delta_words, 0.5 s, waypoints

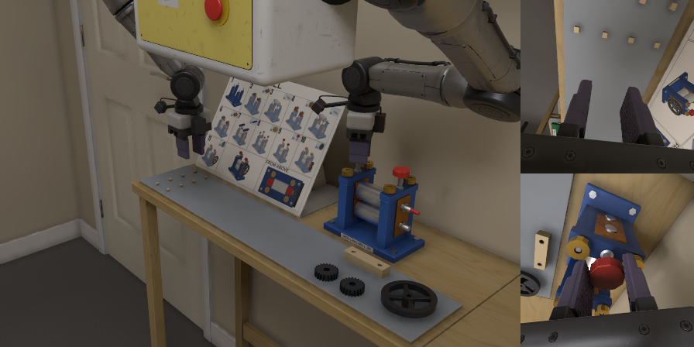R 219 484 1217, 1 100 0, 28 0 96, 34. L -169 550 1400, 0 100 0, 75 0 66, 34. Base. Camera 668, 0 40 92, 100 -1 0

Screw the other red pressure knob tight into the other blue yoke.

R away 1 cw 60 close 7 L right 0 B500500500
